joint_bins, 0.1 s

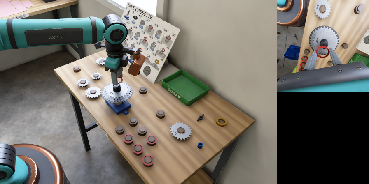R joints 29 -1 97 0 83 38, 579 -286 173, 0 -1 -100, 92 40 -1, 42. Base. Camera 97 -847 789, 54 49 -69, 68 -73 0

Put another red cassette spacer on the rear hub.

127 128 131 128 125 129 74 128 128 128
